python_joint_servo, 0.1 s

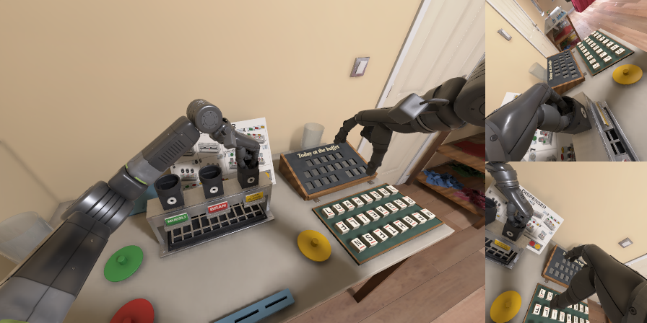R joints 111 58 -76 114 -99 75 -142, 491 -195 343, 16 5 -99, 92 36 17, 89, tips 15 -6 125, 24 98 126, 6 99 126, -10 40 66, -22 39 59. L joints 77 25 -50 86 73 -80 -5, 568 57 215, 2 -4 -100, -58 82 -4, 0, tips 14 -38 125, 16 -55 126, 7 -45 63, -10 -43 56, -22 -42 51. Torso joints 248. Base. Head 8 32. Camera 123 11 571, 80 11 -59, 13 -99 -1
right.servo_j([1.934, 1.009, -1.324, 1.990, -1.734, 1.301, -2.481])
right.gripper.move(0.089)
right.move_thumb(0.015, -0.006, 0.125)
right.move_index(0.024, 0.098, 0.126)
right.move_middle(0.006, 0.099, 0.126)
right.move_ring(-0.010, 0.040, 0.066)
right.move_little(-0.022, 0.039, 0.059)
left.servo_j([1.344, 0.441, -0.875, 1.497, 1.272, -1.399, -0.083])
left.gripper.move(0.000)
left.move_thumb(0.014, -0.038, 0.125)
left.move_index(0.016, -0.055, 0.126)
left.move_middle(0.007, -0.045, 0.063)
left.move_ring(-0.010, -0.043, 0.056)
left.move_little(-0.022, -0.042, 0.051)
torso.move(0.248)
base.move(0.000, 0.000, 0.000)
head.move(0.132, 0.555)

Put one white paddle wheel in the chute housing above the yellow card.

right.move_index(0.024, 0.099, 0.126)
right.move_middle(0.006, 0.100, 0.126)
right.move_ring(-0.010, 0.041, 0.066)
right.move_little(-0.021, 0.039, 0.059)
left.servo_j([1.376, 0.432, -0.865, 1.485, 1.286, -1.426, -0.077])
left.gripper.move(0.002)
left.move_thumb(0.015, -0.034, 0.125)
left.move_index(0.016, -0.059, 0.126)
left.move_middle(0.007, -0.044, 0.064)
left.move_ring(-0.010, -0.042, 0.058)
left.move_little(-0.021, -0.041, 0.051)
